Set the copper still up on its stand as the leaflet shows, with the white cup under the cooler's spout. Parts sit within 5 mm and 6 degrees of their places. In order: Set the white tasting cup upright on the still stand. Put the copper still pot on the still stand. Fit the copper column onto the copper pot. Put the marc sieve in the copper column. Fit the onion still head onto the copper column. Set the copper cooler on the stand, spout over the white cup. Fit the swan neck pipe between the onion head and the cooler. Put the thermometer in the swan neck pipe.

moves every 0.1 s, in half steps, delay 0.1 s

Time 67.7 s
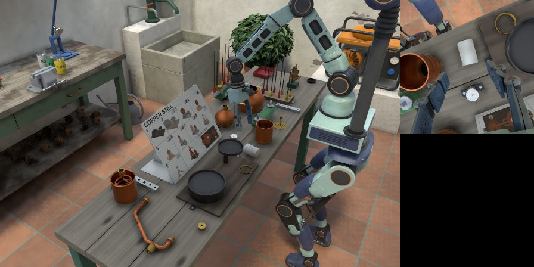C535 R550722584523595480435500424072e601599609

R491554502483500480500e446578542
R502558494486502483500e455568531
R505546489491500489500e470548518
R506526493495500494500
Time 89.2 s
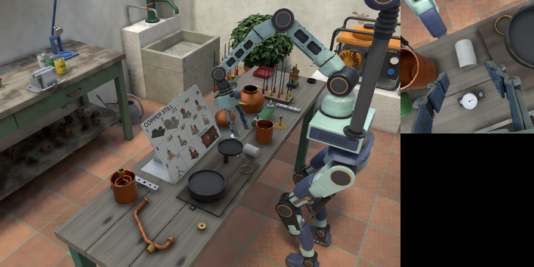C535 R547732585538587467434500425072e590616620

hold
hold
hold
R500500500
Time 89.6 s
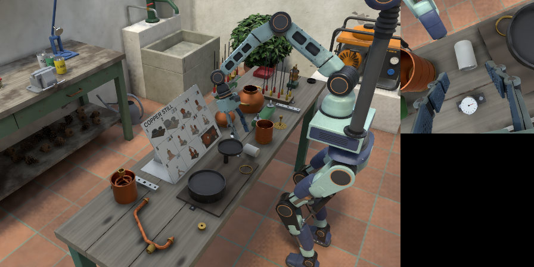C535 R548734585539586466435500424072e588620622

R500498500
R500490500501500502500
R502478501505500506500
R502460499507500511500
R502446499513500514500
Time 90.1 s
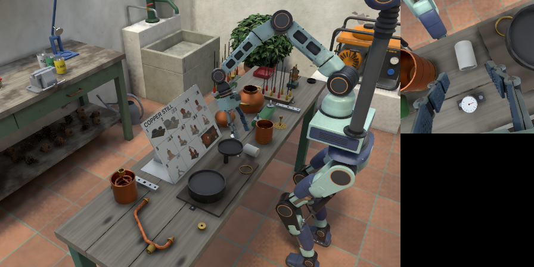C535 R548732585538587468435500424072e590617621

R507440496516500517500
R511442491517498520500
R517464484514498517500
R525494480513500514500
